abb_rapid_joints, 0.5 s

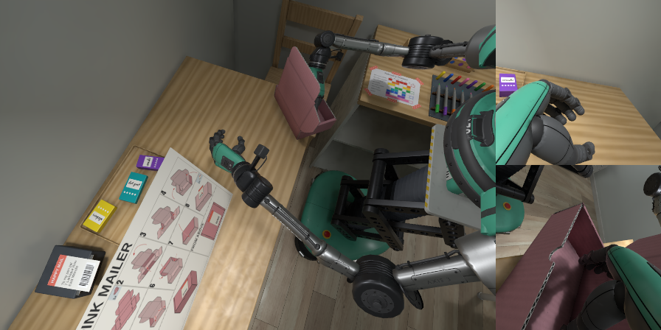R joints 26 37 -24 88 87 -87 -119, 456 -173 847, 34 31 -89, -63 78 2, 96, tips 15 -13 123, 21 106 124, 4 107 125, -12 106 122, -27 101 104. L joints 34 32 -30 82 74 -31 28, 631 109 947, 19 -83 -52, -98 -14 -12, 40, tips 15 -20 124, 21 -74 126, 4 -74 125, -13 -75 122, -28 -77 109. Torso joints 304. Base. Camera 472 417 1570, 11 -36 -93, -93 -36 2
T_ROB_R: MoveAbsJ [26.5,36.8,-23.9,87.9,86.9,-87.4,-119.0], vmax, fine, tool0;
T_ROB_R: g_MoveTo 96.0;
T_ROB_R: Set_thumb [14.8,-12.5,122.9];
T_ROB_R: Set_index [21.4,105.9,124.2];
T_ROB_R: Set_middle [4.1,106.6,125.4];
T_ROB_R: Set_ring [-12.4,106.5,121.5];
T_ROB_R: Set_little [-27.2,101.1,104.0];
T_ROB_L: MoveAbsJ [33.5,31.7,-30.1,82.0,73.8,-30.8,28.1], vmax, fine, tool0;
T_ROB_L: g_MoveTo 39.7;
T_ROB_L: Set_thumb [14.8,-19.6,124.5];
T_ROB_L: Set_index [21.3,-74.5,125.6];
T_ROB_L: Set_middle [3.9,-74.1,125.4];
T_ROB_L: Set_ring [-13.0,-75.2,121.9];
T_ROB_L: Set_little [-27.6,-77.1,108.9];
Set_torso [304.0];
Set_base [0.0,0.0,0.0];

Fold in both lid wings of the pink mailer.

T_ROB_R: MoveAbsJ [27.2,34.4,-25.9,81.9,85.4,-86.2,-123.3], vmax, fine, tool0;
T_ROB_R: Set_thumb [14.9,-12.6,122.9];
T_ROB_R: Set_index [21.4,105.1,124.6];
T_ROB_R: Set_middle [4.1,106.8,125.4];
T_ROB_R: Set_ring [-12.4,106.4,122.0];
T_ROB_R: Set_little [-27.9,104.3,101.8];
T_ROB_L: Set_thumb [15.0,-19.4,124.5];
T_ROB_L: Set_little [-27.5,-77.3,108.8];
Set_base [0.1,0.0,0.0];
